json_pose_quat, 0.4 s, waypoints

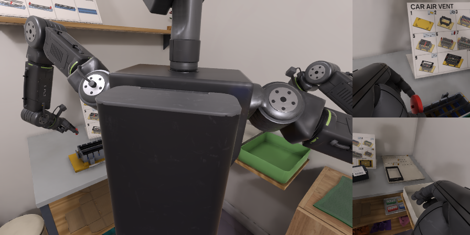R 325 -268 359, -11 51 -85, 98 18 -2, 81, tips 13 -10 103, 18 89 104, 3 90 105, -11 90 102, -24 88 86. L 314 536 168, 43 -48 -77, -68 -73 7, 16, tips 13 -19 104, 12 -58 105, 5 -37 54, -8 -35 49, -18 -35 44. Base. Camera -348 -51 578, 91 14 -40, 17 -98 4
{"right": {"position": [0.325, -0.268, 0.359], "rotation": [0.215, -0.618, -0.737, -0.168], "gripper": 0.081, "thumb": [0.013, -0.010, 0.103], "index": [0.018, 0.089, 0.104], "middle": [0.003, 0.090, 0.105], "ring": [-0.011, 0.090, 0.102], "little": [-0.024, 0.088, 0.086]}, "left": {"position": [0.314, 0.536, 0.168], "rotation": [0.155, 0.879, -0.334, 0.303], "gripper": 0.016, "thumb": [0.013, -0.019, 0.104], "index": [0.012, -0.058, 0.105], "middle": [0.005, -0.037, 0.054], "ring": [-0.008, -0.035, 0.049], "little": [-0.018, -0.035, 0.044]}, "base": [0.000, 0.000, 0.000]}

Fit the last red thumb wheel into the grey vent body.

{"right": {"position": [0.324, -0.266, 0.359], "rotation": [0.210, -0.619, -0.739, -0.163]}, "left": {"position": [0.296, 0.533, 0.094], "rotation": [0.148, 0.849, -0.315, 0.397], "gripper": 0.002, "thumb": [0.013, -0.027, 0.103], "index": [0.013, -0.051, 0.104], "ring": [-0.008, -0.034, 0.049], "little": [-0.018, -0.034, 0.045]}}
